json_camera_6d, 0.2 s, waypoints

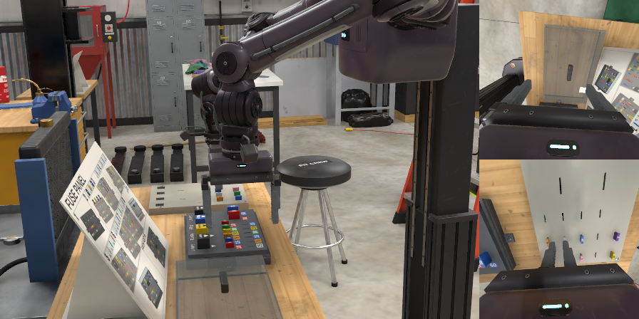R -59 68 1741, 3 96 26, -10 -26 96, 14. L 4 107 1131, 3 96 26, -99 6 -9, 110. Base. Camera 565, -3 -96 -26
{"right": {"position": [-0.059, 0.068, 1.741], "rotation": [-0.995, 0.054, -0.089, -0.100, -0.257, 0.961], "gripper": 0.014}, "left": {"position": [0.004, 0.107, 1.131], "rotation": [0.101, 0.257, -0.961, -0.994, 0.057, -0.089], "gripper": 0.110}, "base": [0.000, 0.000, 0.000]}

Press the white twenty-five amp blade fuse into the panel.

{"right": {"position": [-0.060, 0.071, 1.756], "rotation": [-0.995, 0.055, -0.089, -0.100, -0.260, 0.960], "gripper": 0.014}, "left": {"position": [0.004, 0.108, 1.131], "rotation": [0.101, 0.257, -0.961, -0.994, 0.057, -0.089], "gripper": 0.110}, "base": [0.000, 0.000, 0.000]}
